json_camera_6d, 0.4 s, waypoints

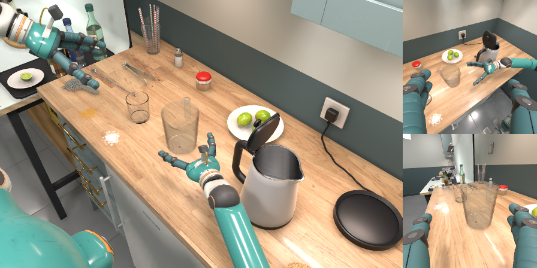R -40 37 998, -40 -50 76, 91 -28 29, 126, tips 0 -75 146, 12 74 146, -12 74 147. L -243 -160 796, 81 35 48, 13 69 -71, 126, tips 0 75 146, 12 -74 146, -12 -74 147. Camera 847, 0 -72 -69
{"right": {"position": [-0.040, 0.037, 0.998], "rotation": [-0.070, -0.816, -0.574, 0.913, -0.284, 0.292], "gripper": 0.126, "thumb": [0.000, -0.075, 0.146], "index": [0.012, 0.074, 0.146], "middle": [-0.012, 0.074, 0.147]}, "left": {"position": [-0.243, -0.160, 0.796], "rotation": [0.579, -0.635, -0.512, 0.129, 0.691, -0.711], "gripper": 0.126, "thumb": [0.000, 0.075, 0.146], "index": [0.012, -0.074, 0.146], "middle": [-0.012, -0.074, 0.147]}}

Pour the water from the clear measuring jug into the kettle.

{"right": {"position": [-0.040, 0.038, 0.991], "rotation": [-0.069, -0.815, -0.575, 0.912, -0.286, 0.295], "gripper": 0.126, "thumb": [0.000, -0.075, 0.146], "index": [0.012, 0.074, 0.147], "middle": [-0.012, 0.074, 0.147]}, "left": {"position": [-0.243, -0.160, 0.796], "rotation": [0.579, -0.635, -0.512, 0.130, 0.691, -0.711], "gripper": 0.126, "thumb": [0.000, 0.075, 0.145], "index": [0.012, -0.074, 0.146], "middle": [-0.012, -0.074, 0.146]}}
